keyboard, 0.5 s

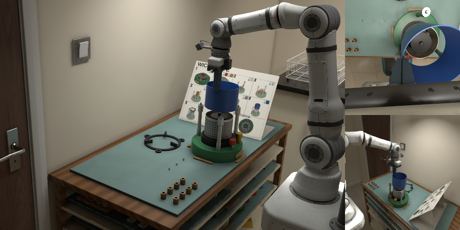R 192 506 1600, 0 100 0, 47 0 88, 1. Base. Camera 815, 2 36 93, 100 -5 0

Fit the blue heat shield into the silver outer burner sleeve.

> f11 i1 x1
